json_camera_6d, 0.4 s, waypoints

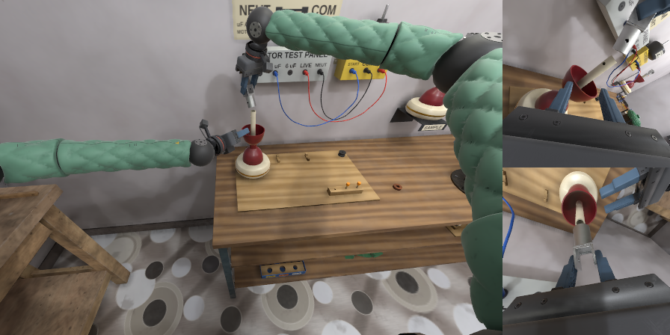R -14 -297 724, -21 55 81, -75 44 -50, 33. L -41 -137 759, 58 -43 69, 71 -14 -69, 50. Base. Head -6 41. Camera 666, 0 -74 -67
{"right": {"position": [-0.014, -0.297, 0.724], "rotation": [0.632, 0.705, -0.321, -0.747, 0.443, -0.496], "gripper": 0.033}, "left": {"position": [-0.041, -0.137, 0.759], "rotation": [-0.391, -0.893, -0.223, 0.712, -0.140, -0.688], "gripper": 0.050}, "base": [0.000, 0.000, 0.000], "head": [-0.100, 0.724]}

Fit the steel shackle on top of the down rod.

{"right": {"position": [-0.013, -0.297, 0.724], "rotation": [0.632, 0.705, -0.321, -0.747, 0.444, -0.495], "gripper": 0.023}, "left": {"position": [-0.017, -0.153, 0.765], "rotation": [-0.115, -0.850, -0.514, 0.909, 0.119, -0.399], "gripper": 0.050}, "base": [0.000, 0.000, 0.000], "head": [-0.101, 0.724]}
